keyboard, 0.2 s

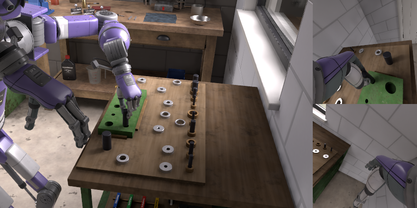R -177 365 498, 0 100 0, 97 0 -22, 96, tips 15 -12 123, 21 106 124, 4 106 125, -13 107 122. L -78 597 924, -4 100 0, -60 -2 80, 7, tips 16 -31 123, 15 -61 126, 7 -45 63, -10 -43 56. Base. Camera 690, 2 51 86, 100 -4 0

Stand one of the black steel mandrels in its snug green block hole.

L> f8 x7
